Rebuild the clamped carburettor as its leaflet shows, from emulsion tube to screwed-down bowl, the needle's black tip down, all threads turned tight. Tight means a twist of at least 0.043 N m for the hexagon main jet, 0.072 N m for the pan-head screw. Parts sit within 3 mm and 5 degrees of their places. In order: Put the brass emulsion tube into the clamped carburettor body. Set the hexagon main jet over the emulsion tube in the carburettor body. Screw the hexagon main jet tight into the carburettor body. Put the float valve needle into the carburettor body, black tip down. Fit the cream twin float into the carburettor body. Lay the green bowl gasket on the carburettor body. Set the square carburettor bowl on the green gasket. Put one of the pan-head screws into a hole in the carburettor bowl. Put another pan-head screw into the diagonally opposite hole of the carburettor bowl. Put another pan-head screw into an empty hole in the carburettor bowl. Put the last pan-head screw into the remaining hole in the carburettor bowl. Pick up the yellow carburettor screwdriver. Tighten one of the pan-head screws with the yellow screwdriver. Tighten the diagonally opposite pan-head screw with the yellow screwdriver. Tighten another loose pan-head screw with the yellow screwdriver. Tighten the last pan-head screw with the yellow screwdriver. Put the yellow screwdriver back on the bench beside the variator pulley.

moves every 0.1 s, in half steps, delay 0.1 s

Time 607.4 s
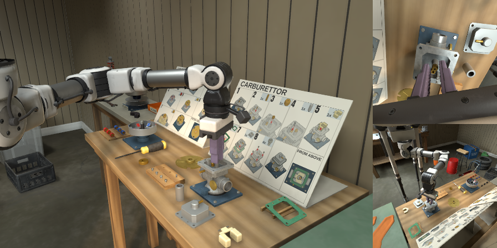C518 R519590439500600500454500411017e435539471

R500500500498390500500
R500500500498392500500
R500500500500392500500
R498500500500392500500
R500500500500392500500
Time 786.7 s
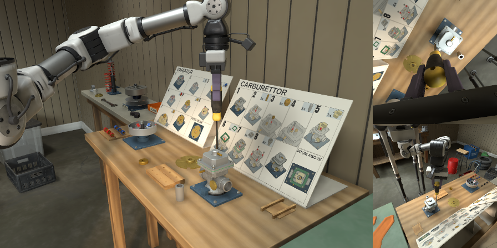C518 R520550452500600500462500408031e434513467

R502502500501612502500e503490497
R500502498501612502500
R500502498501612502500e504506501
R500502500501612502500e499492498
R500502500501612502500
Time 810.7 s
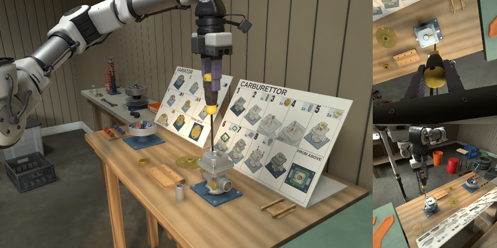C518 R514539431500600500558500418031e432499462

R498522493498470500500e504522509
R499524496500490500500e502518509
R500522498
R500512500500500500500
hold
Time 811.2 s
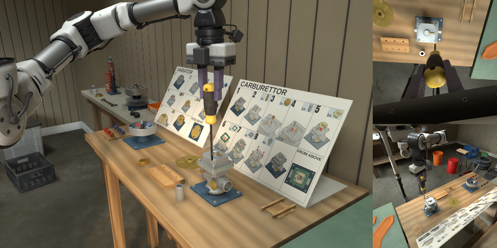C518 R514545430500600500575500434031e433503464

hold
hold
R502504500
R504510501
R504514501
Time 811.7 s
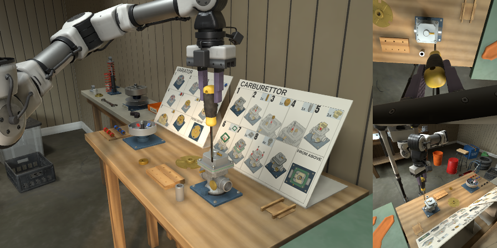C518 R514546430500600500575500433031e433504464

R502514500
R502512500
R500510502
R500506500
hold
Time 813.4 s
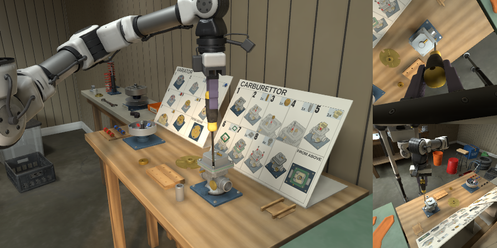C518 R515549430500600500485500401031e436512466

R502502500500606502500e502504500
R502502500500606502500e500496498
R500502500501604502500
R500502500502604500500e500500500
R500502500502606500500e498496500
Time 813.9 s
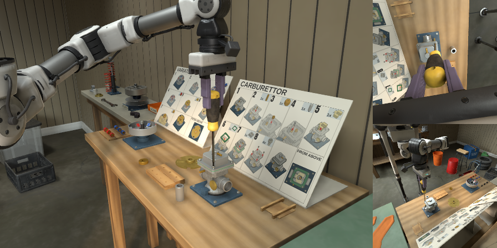C518 R515549430500600500414500448031e436512466

R500502500500606502500
R502502499501604502500e500496498
R500502498501604502500e500494498
R500502498502604500500
R500502500502606500500e500500500
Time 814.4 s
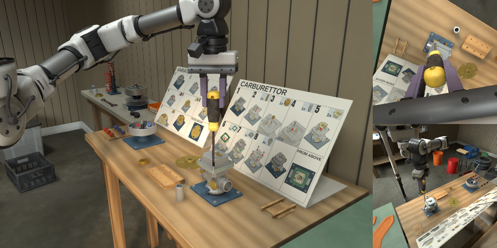C518 R516549430500600500413500550031e436513466

R500502500501606502500e500496498
R500502500502604500500e500502500
R500502498502604500500e498496500
R500502500502606500500
R500500500502596500500
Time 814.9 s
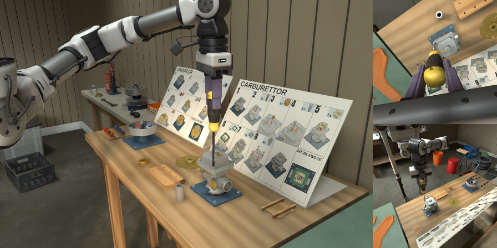C518 R515549430500600500483500599031e436512466

R500496500500546500500
R500490500500486500500e497482495
R500490500500434498500
R500494500500404498500
R501498502498390500500
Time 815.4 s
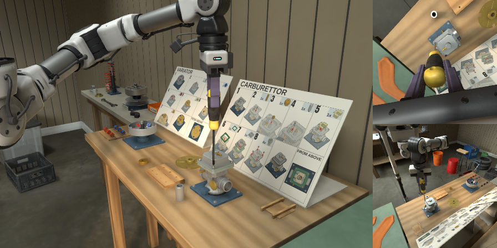C518 R515548430500600500473500596031e435509466

R501500502498388500500e493480494
R500500502498388500500
R500498502500388500500
R500498502500388500500e492472492
R500500502500388498500e496494499
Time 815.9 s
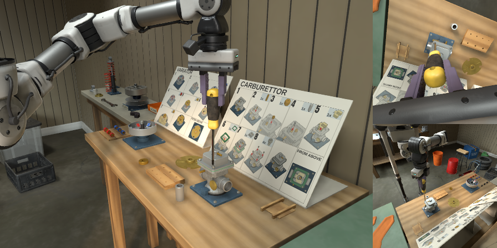C518 R516548430500600500403500526031e433502463

R500500502499388498500e498500501
R500500502499388498500e500506502
R498498500498386500500
R498500500500388500500e500500500
R498498500500388500500e500498500
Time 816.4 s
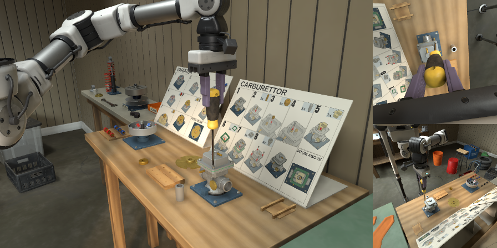C518 R515548430500600500429500429031e433502463

R500500500499388498500e501508504
R498500500499386498500e498498500
R498500500500386500500e500506502
R498500500500388500500e500498498
R500500498498388500500e496494499
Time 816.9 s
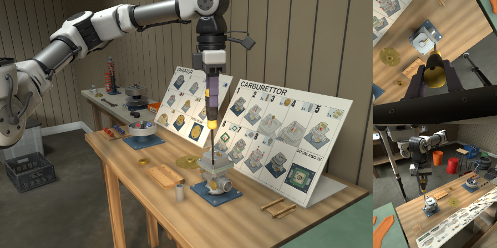C518 R515548430500600500516500401031e433503464

R499498498498388500500e501506502
R498500500500388500500e500502502
R500500500500388500500e500498500
R500500498500392498500e500496498
R500506498500416498500
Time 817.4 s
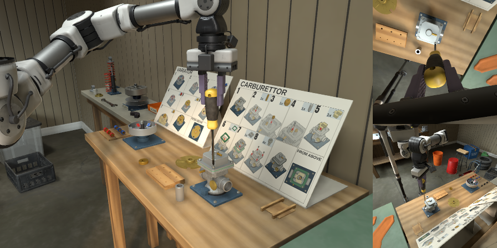C518 R515548430500600500596500472031e433503464

R500510500500452500500
R500508500500508500500
R500504502500556500500
R500502502500590502500
R501502502501606502500
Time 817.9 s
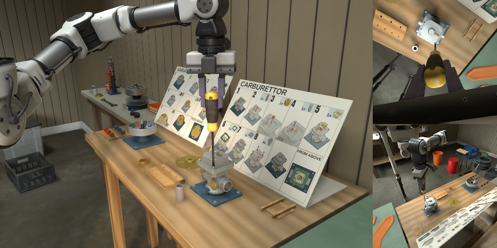C518 R515549430500600500590500456031e433505465

R500502500502612500500
R500502502500614500500
R501502502500614502500
R502502500500614502500e510518502
R500502500501612502500e498496500
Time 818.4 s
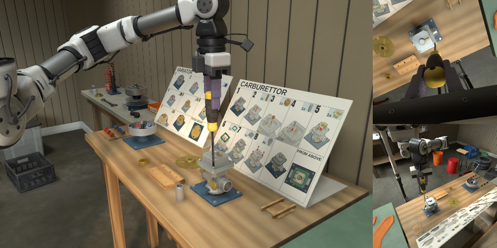C518 R515549430500600500508500400031e436512467

R500502500500612500500
R502502500500612502500e504506501
R502502500501614502500e501492496
R502502500501614502500e499492498
R500502500501612502500
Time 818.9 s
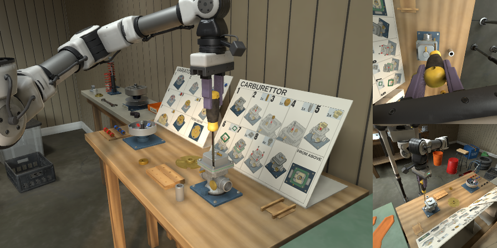C518 R515549430500600500417500444031e436512466

R500502500501612502500e500498500
R500502498501612502500e500496498
R500502498501612502500e499492498
R500502498501612502500e500496498
R500502500501612502500
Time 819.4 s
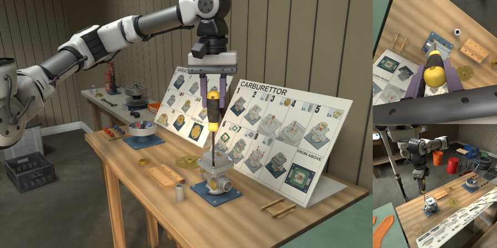C518 R516549430500600500409500542031e436511466

R500502500501614502500e500498500
R500502500502614500500
R498502500502612500500e503512503
R500502500502612500500e500496498
R500502500501606502500
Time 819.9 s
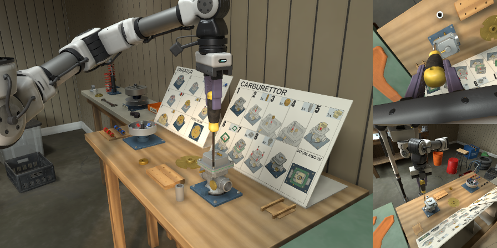C518 R515549430500600500491500600031e436513467

R500502500502566500500e500500500
R500502500502524500500
R500502500
hold
R500500500500496500500
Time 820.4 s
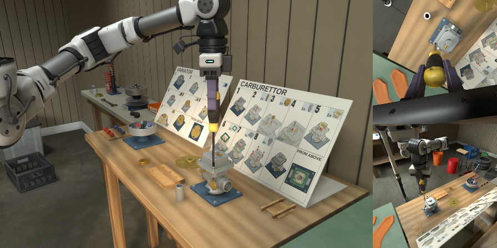C518 R515549430500600500521500598031e436513466

R500496500500482500500
R502490500500464500500
R502490500500432500500
R500494500500402498500
R500498502500390498500
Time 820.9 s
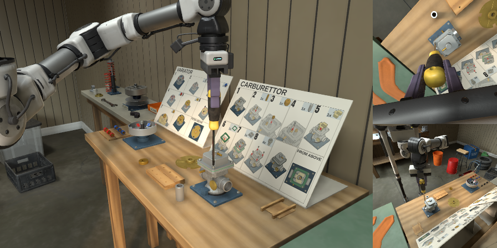C518 R516548430500600500483500599031e436510466

R500500502498388500500
R501500502498388500500
R500500502499388498500e493486496
R500498502500388498500e496496499
R500498502498388500500e501506502
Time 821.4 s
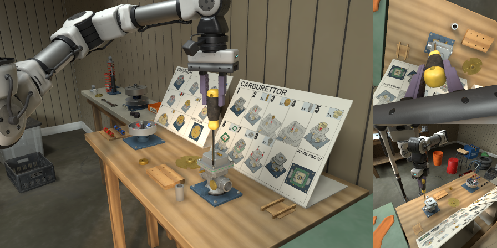C518 R516548430500600500403500526031e433503464

R500500500498388500500
R500500500500386500500e500500500
R498498501500386498500e498498500
R498500501499388498500e499508504
R498500501498388500500e498498500
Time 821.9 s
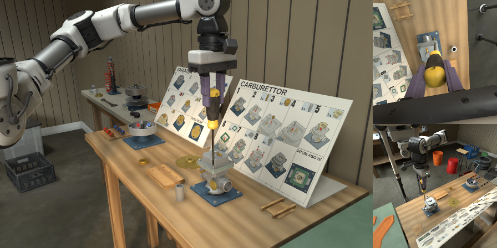C518 R515548430500600500422500437031e433502464

R498500500498388500500e501506502
R498500500500388500500e498498500
R498500500500388500500e498498500
R498498500500386498500e498496500
R500500498500386498500e500502502
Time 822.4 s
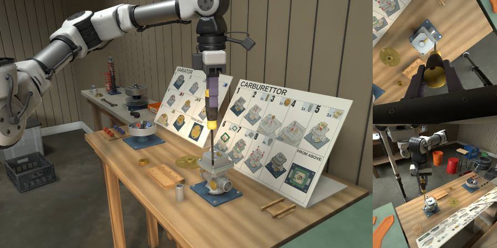C518 R515548430500600500515500401031e433503464

R500500498498388500500e500500500
R500500498498388500500e502504500
R498498500500388500500e500500500
R499500498500392500500e500502500
R500506498500416500500e503510503
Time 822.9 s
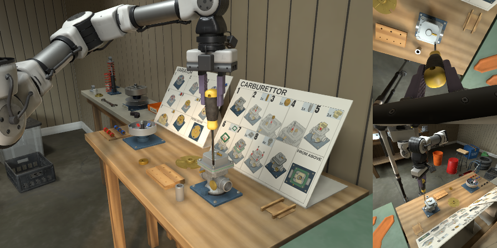C518 R515548430500600500596500472031e433503464

R500512500500452500500
R500508500500508500500
R500502500500558500500
R500502502500590500500
R500502502500606502500e506524508
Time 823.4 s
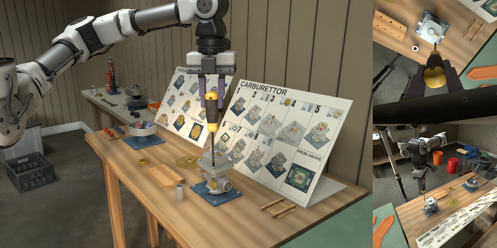C518 R515549430500600500593500465031e433506465

R500502502500612502500
R500502500501612502500
R502502500501612502500e508514502
R501502502500612502500e502504500
R500502502500612502500e502504500
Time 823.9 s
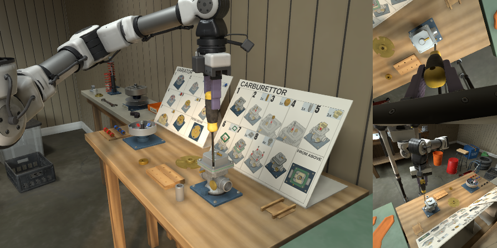C518 R515549430500600500507500400031e436512466

R500502500500612502500e498496500
R502502500501612502500
R502502500501612502500e502500499
R500502500501614502500e500496498
R500502500500614502500
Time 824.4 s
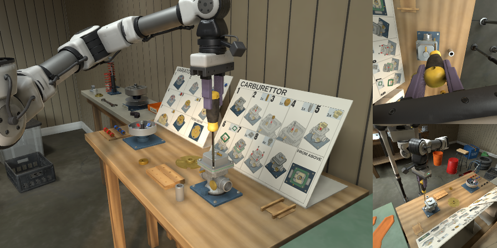C518 R515549430500600500424500435031e436512466

R500502498501612502500e502498499
R500502498501612502500e502496499
R500502498501612502500e500494498
R500502498501612502500e500496498
R500502500501612502500
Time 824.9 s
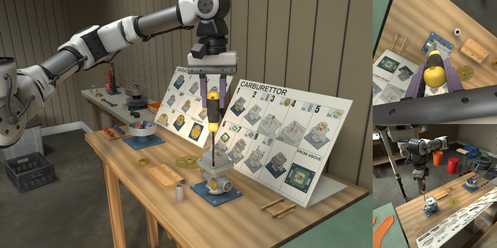C518 R516549430500600500409500542031e436511466

R500502500501614502500e500498500
R500502500501614502500e500494498
R499502498502612500500
R499502498502612500500e500502500
R500500500501602502500e498496500
